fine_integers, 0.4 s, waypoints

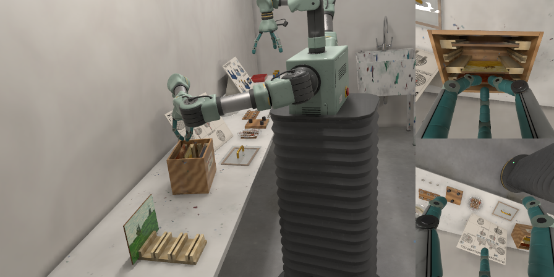R 371 -427 488, 0 0 -100, 0 100 0, 142, tips 0 -82 147, 71 41 147, -71 41 147. L 563 168 220, 2 0 -100, -76 65 -1, 15, tips 0 15 146, 13 -8 147, -14 -8 146. Base. Camera -354 1520 786, 48 -81 -34, -87 -47 -13
37115,-42750,48782,17,-31397,-26,14210,0,-8181,14669,7074,4071,14674,-7074,4072,14675,56322,16795,22044,-13128,28345,-126,1512,0,1525,14640,1335,-751,14654,-1396,-806,14641,0,0,0

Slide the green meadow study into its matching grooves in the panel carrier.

37127,-42766,48773,14,-31408,-7,14210,0,-8180,14669,7073,4070,14675,-7073,4070,14675,55450,20916,21988,-12931,28446,-93,4366,0,3025,14640,2635,-1551,14654,-2680,-1526,14639,1,-2,-1
